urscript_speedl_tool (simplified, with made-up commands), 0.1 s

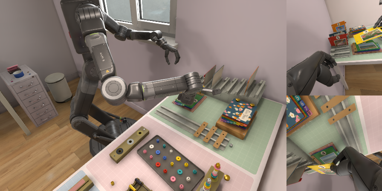R 213 522 691, 28 29 91, -22 95 -23, 0, tips 15 40 124, 17 52 126, 6 45 63, -10 42 56, -22 41 51. L 169 528 1061, 5 93 -37, -94 18 30, 31, tips 15 -24 124, 21 -70 125, 4 -69 125, -12 -70 122, -28 -72 109. Base. Camera 644, -4 60 80, 100 7 0

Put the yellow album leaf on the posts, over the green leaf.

right: speedl(in_tool([0.028, 0.050, 0.046, 0.07, -0.10, 0.26]), a=5)
right: rq_move(255)
right: set_thumb([0.000, 0.000, 0.000])
right: set_index([0.000, 0.000, 0.000])
right: set_middle([0.000, 0.000, 0.000])
right: set_ring([0.000, 0.000, 0.000])
right: set_little([0.000, 0.000, 0.000])
left: speedl(in_tool([0.000, 0.000, 0.000, 0.00, 0.00, 0.00]), a=5)
left: rq_move(173)
left: set_thumb([0.000, 0.000, 0.000])
left: set_index([0.000, 0.000, 0.000])
left: set_middle([0.000, 0.000, 0.000])
left: set_ring([0.000, 0.000, 0.000])
left: set_little([0.000, 0.000, 0.000])
set_base([0.000, 0.000, 0.00])
